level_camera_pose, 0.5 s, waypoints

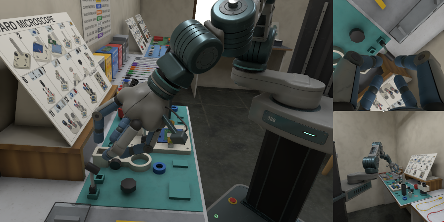R -94 283 407, -57 82 2, -82 -57 1, 39, tips 0 -29 157, 29 0 157, 0 29 157, -29 0 157. Base. Camera 1215, 3 43 90, 100 -7 0
R476571352443582502418443501039t500500500i500500500m500500500r500500500 B500500500

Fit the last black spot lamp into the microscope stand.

R466586351442582501418442501039m500501500r499500500
